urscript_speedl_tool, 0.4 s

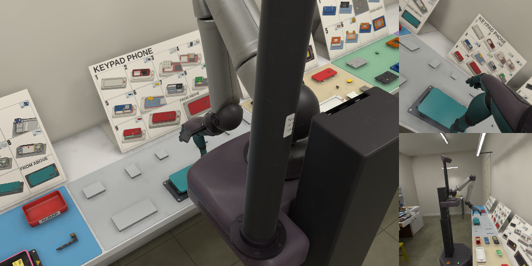R -32 785 831, -3 100 5, -58 -6 81, 96, tips 15 -12 123, 21 106 124, 4 106 126, -12 107 122, -28 103 103. Base. Camera 904, -1 66 75, 100 2 0

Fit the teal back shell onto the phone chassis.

speedl(in_tool([0.000, 0.015, -0.033, -0.08, 0.01, 0.00]), a=5)
rq_move(0)
set_thumb([0.000, 0.000, 0.000])
set_index([0.000, 0.000, 0.000])
set_middle([0.000, 0.000, 0.000])
set_ring([0.000, 0.000, 0.000])
set_little([0.000, 0.000, 0.000])
set_base([0.000, 0.000, 0.000])
